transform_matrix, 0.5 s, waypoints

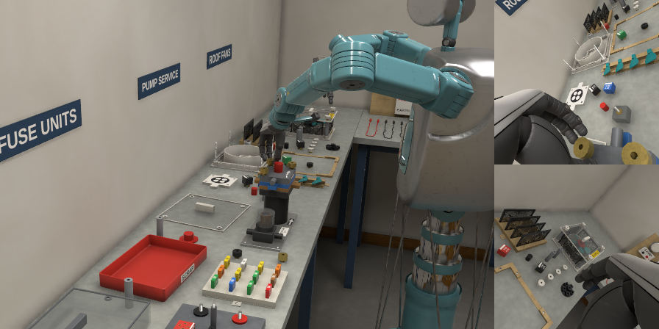R 427 -361 270, 0 0 -100, 26 -97 0, 96, tips 15 -12 123, 24 105 124, 6 106 125. L 514 164 181, 0 0 -100, -69 72 0, 30, tips 15 -25 124, 24 -69 126, 7 -70 125. Base. Camera 166 1733 699, 25 -92 -32, -96 -27 4
right matrix: 0.965 0.262 -0.003 0.427 0.262 -0.965 0.001 -0.361 -0.003 -0.002 -1.000 0.270; gripper: 0.096; thumb: 0.015 -0.012 0.123; index: 0.024 0.105 0.124; middle: 0.006 0.106 0.125
left matrix: -0.723 -0.691 0.000 0.514 -0.691 0.723 -0.001 0.164 0.000 -0.001 -1.000 0.181; gripper: 0.030; thumb: 0.015 -0.025 0.124; index: 0.024 -0.069 0.126; middle: 0.007 -0.070 0.125
base: 0.000 0.000 0.000

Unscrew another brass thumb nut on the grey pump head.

right matrix: 0.965 0.262 -0.004 0.427 0.262 -0.965 0.000 -0.361 -0.004 -0.001 -1.000 0.270
left matrix: -0.997 -0.076 -0.003 0.514 -0.076 0.997 0.003 0.165 0.003 0.003 -1.000 0.180; gripper: 0.029; middle: 0.006 -0.069 0.125
